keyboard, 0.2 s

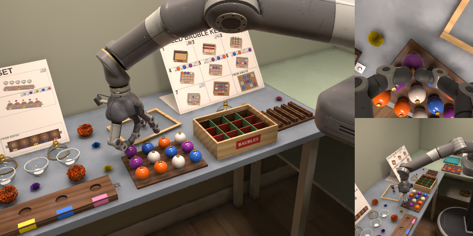R -188 592 900, 1 100 0, 51 -1 86, 2, tips 0 -15 158, 30 114 166, 0 11 160, -30 106 170. Base. Camera 1455, -3 49 87, 100 7 0

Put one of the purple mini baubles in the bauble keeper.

> d1 r12 w1 x2
